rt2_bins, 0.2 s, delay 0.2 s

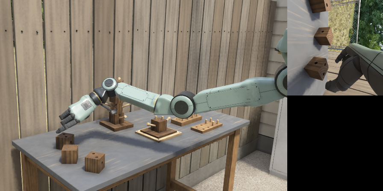R 729 593 99, 58 46 -67, -63 78 0, 50, tips 19 9 149, 19 104 150, 8 52 89, -13 49 80. Camera -493 1048 569, 79 -56 -24, -57 -82 4

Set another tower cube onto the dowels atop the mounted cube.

0 128 128 125 128 128 128 145 128 128 128 128 128 128 128 128 128 128 128 128
